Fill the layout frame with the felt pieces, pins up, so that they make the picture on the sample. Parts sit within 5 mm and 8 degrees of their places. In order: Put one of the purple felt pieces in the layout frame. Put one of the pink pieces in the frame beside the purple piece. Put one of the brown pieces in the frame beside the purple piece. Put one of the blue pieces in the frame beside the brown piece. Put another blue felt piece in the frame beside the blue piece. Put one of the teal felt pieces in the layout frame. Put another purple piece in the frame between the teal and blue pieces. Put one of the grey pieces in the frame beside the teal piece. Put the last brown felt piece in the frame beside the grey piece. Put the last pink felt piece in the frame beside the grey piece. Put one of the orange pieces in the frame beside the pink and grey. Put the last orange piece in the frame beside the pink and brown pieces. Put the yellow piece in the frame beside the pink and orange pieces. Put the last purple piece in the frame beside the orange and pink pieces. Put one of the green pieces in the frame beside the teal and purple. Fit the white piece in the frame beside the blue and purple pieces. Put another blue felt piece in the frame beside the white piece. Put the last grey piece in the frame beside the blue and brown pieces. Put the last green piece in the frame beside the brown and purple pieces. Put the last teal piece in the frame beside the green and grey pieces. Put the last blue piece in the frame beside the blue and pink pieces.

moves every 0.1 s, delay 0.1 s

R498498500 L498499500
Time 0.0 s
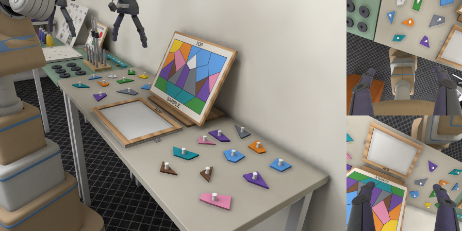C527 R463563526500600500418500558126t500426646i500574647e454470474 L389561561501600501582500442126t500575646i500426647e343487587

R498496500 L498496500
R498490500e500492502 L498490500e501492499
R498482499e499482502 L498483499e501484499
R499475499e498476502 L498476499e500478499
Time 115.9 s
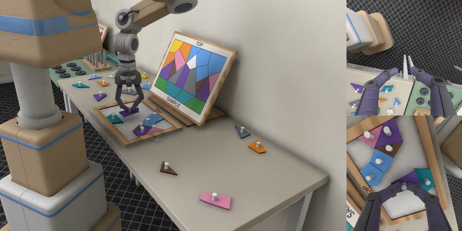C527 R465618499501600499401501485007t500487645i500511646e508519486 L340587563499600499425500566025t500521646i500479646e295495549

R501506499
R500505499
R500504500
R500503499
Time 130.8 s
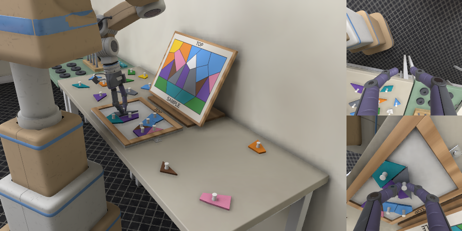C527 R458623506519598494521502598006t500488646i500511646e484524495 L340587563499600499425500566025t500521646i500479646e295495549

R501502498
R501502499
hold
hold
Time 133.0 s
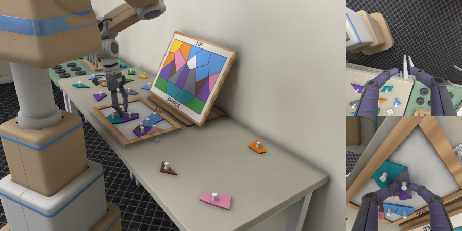C527 R458624505519598494522502597024t500479646i500520646e484525495 L340587563499600499425500566025t500521646i500479646e295495549

hold
R501492499
R501486498
R502482495500499500500e510497498
R505482490501497501500e517503493
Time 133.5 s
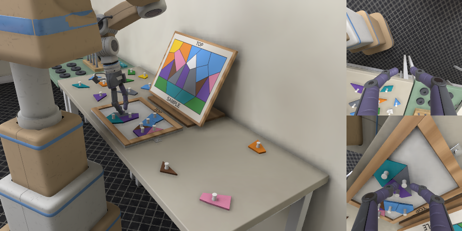C527 R458621505519598494522501598024t500480646i500520646e485524495 L340587563499600499425500566025t500521646i500479646e295495549

R512487479501491504500e529499490
R518492466501486506500e537489488
R522496457501484507500e540486485
R523497453500485507500
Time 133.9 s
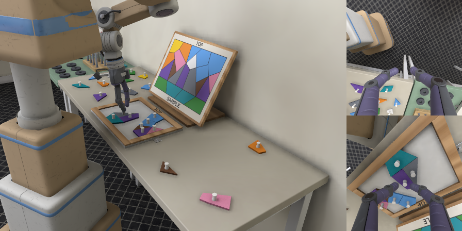C527 R462616497515599498510501599024t500480646i500520646e497523491 L340588563499600498425500566025t500521646i500479646e295495549

R524498452499487507500
R525497451499488506500
R525497452499490504500
R524498453499492504500
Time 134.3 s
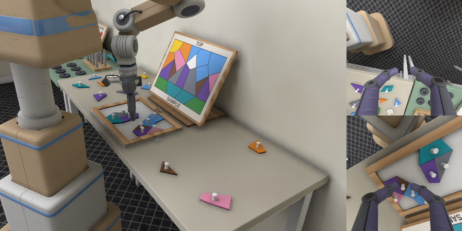C527 R472615478505600500490500599024t500480646i500520646e515521479 L340587562499600499425500566025t500521646i500479646e295495549

R524499453499493503500
R525499453500495502500e535502427
R526498452500496502500
R526498451500497501500
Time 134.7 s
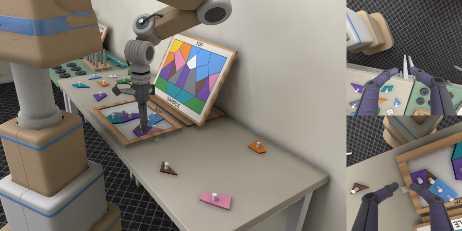C527 R483615459501600500480501598024t500480646i500520646e531522455 L340587563499600498425500566025t500521646i500479646e295495549

R525499451500498501500
R523500453
R521500456500499501500
R519499461
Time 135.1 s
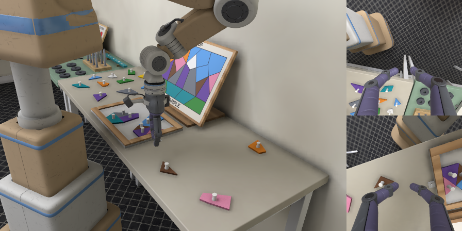C527 R493615438499600499477501597024t500480646i500520646e537514417 L341587562499600499425500566025t500521646i500479646e295494549

R516500468
R513503477
R507507488
R502510495
